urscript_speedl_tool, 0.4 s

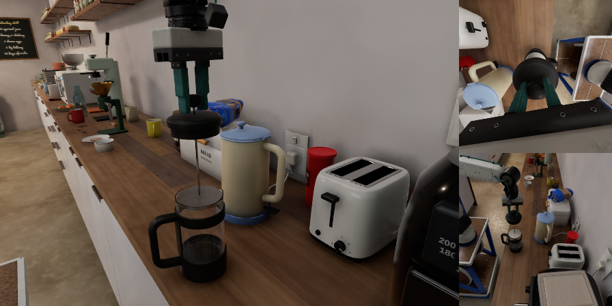R -65 87 499, 0 100 0, -66 0 -75, 30. Camera 436, -1 34 94, 100 2 0

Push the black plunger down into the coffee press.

speedl(in_tool([-0.001, 0.002, 0.115, 0.00, 0.00, 0.00]), a=5)
rq_move(255)
